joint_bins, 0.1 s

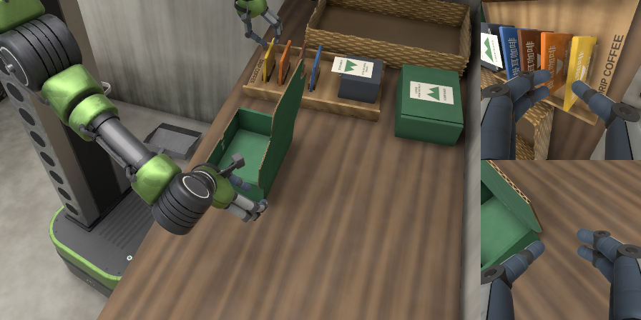R joints 8 34 39 50 -101 2, 655 -128 967, 37 61 -70, 86 -51 1, 39, tips 0 -29 145, 12 28 147, -12 28 146. L joints 35 -11 107 -3 -105 -20, 389 410 951, 50 13 -86, -83 -23 -51, 26, tips 0 22 145, 12 -21 146, -12 -21 146. Torso joints 813. Base. Camera 933 -601 1687, -36 56 -74, 84 54 0

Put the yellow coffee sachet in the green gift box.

128 128 128 128 128 128 81 128 128 128 128 128 128 128 128 128 128 128 123 127 132 128 48 128 127 128 128 129 128 128 129 128 128 128 128 128
